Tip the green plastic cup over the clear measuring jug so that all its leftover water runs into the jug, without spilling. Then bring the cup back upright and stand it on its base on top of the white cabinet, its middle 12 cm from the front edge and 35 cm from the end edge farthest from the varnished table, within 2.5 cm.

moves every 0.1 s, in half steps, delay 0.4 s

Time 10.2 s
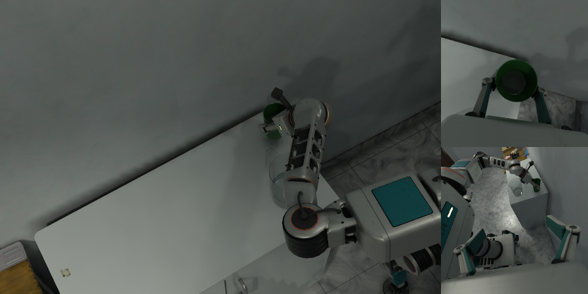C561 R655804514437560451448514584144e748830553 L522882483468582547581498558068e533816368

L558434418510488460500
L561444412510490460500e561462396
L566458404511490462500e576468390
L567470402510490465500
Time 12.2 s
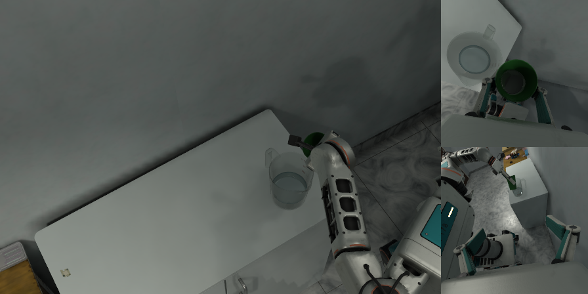C561 R655804514437560451448514584144e748830553 L549856444504582557558452566068e562799323

L495496503512488459500
L495496503511488462500
L495496503510488465500
L495496503510488465500
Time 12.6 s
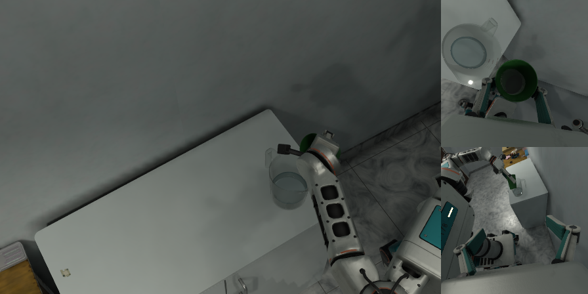C561 R655804514437560451448514584144e748830553 L548856444517576563542437565068e563802323

L495498503510490465500
L492498502510490465500
L492500502510490465500e496522502
L489500501510488465500e498524501
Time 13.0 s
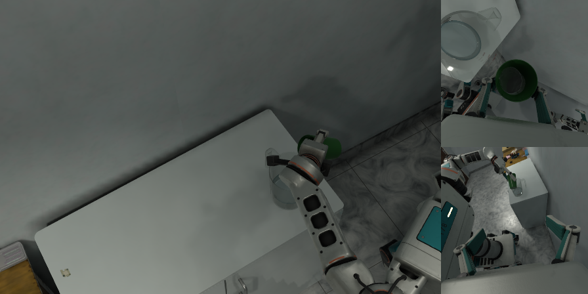C561 R655804514437560451448514584144e748830553 L548856444528567569522426563068e563804322

L488500500509488463500
L488500500510488465500
L486500499510488465500
L486500499510490465500
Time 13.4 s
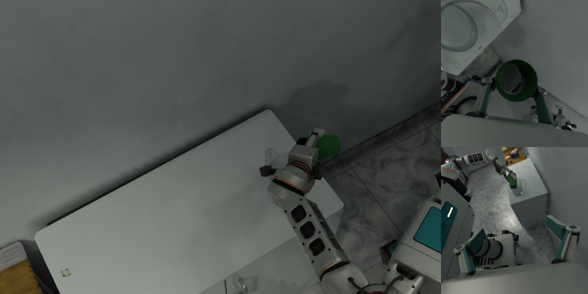C561 R655804514437560451448514584144e749830553 L546855445537556574502419559068e562807323

L485500497511490462500
L483500498512488459500
L482498496512486459500
L480498493511486458500e499522503
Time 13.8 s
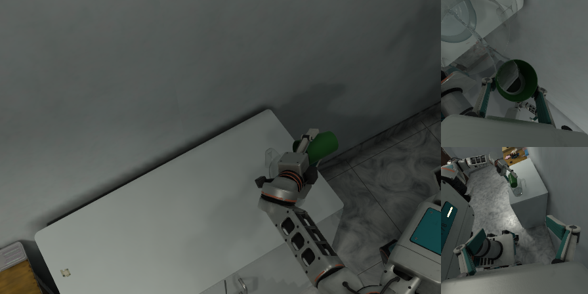C561 R655804514437560451448514584144e749830553 L544855445542543580482418554068e562810323

L477498492513486457500
L477498492512488459500
L478498494511488462500
L485498494509490470500
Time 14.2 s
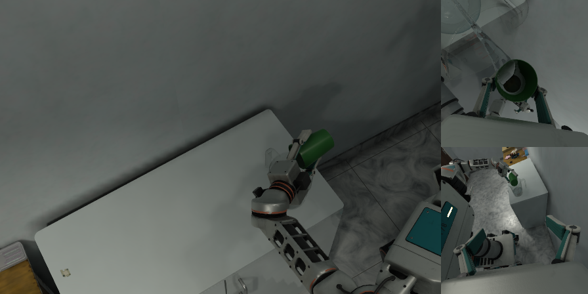C561 R655804514437560451448514584144e749830553 L541855444544528585459421547068e561813324

L490498494506494478500
hold
hold
hold
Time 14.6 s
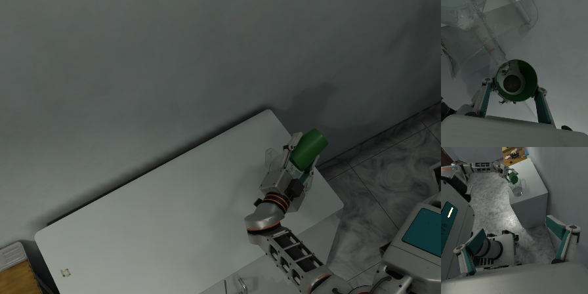C561 R655804514437560451448514584144e748830553 L538855443543512590439431538068e560816325

hold
hold
hold
hold
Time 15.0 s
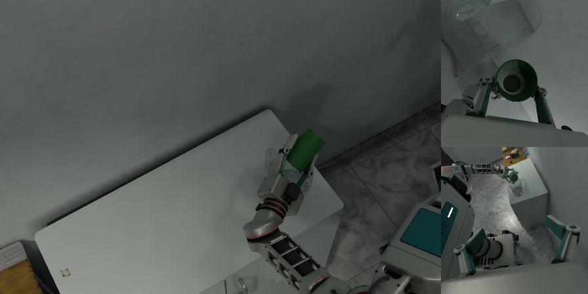C561 R655804514437560451448514584144e748830553 L537855442542507591433434535068e560816325

hold
hold
hold
hold
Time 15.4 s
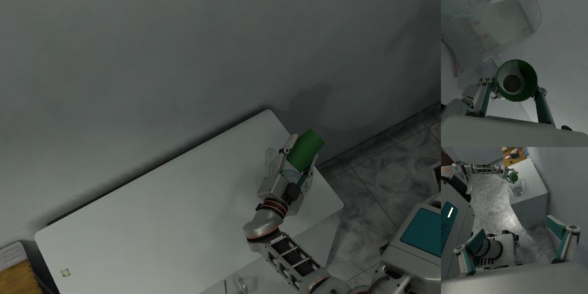C561 R655804514437560451448514584144e748830553 L537855442542507591433434535068e560816325

hold
hold
L503498501497500506500
L506496503493502513500
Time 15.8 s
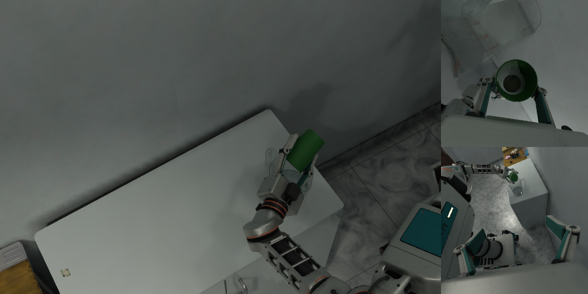C561 R655804514437560451448514584144e748830553 L537855442542507591434434536068e560816325

L510492506487504523500
L513488507481504531500
L515486506477506538500e515474485
L515486506475506541500
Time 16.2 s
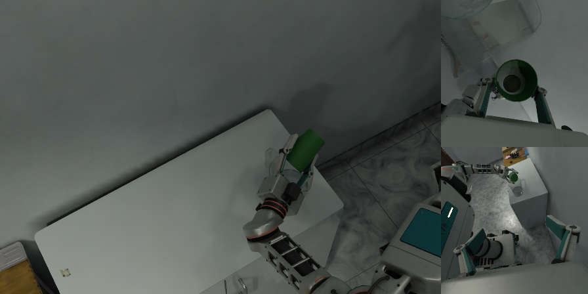C561 R655804514437560451448514584144e748830553 L537855443542508591435433536068e561816325

L515486506476506543500
L512486505476506543500
L512486505477506542500
L511484503477508542500
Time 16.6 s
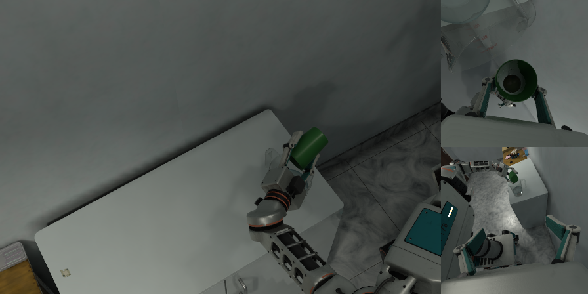C561 R655804514437560451448514584144e748830553 L539853444541525588448428545068e563811323

L508486502476508543500
L504486498476508543500e501466502
L494488494475506541500e499470503
L482488485476506540500
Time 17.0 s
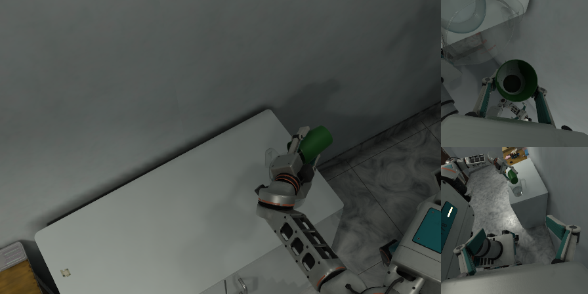C561 R655804514437560451448514584144e748830553 L541851444535546581468424557068e564805322

L467490477476506540500
L454490470476506543500
L440494462476506543500
L432496455476506543500
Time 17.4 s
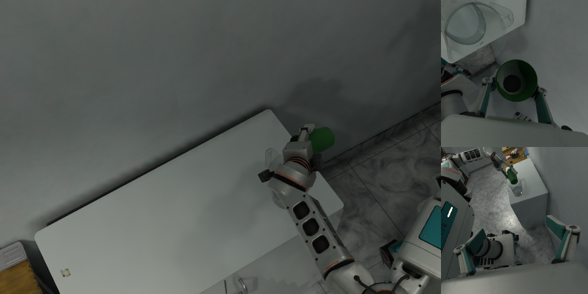C561 R655804514437560451448514584144e749830553 L542848444525565572489428569068e564799322

L422500449475506541500
L416504446475506541500e505476502
L412512443476506540500e505480502
L409520443476506540500e507480501
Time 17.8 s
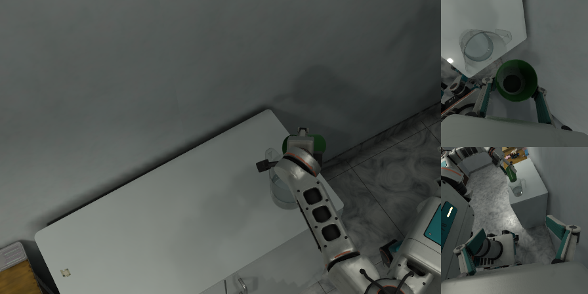C561 R655804514437560451448514584144e749830553 L534847439510578561508438578068e564794323

L405530440476506540500e505480502
L405540440476506540500
L406550442476506540500
L408558441478506539500
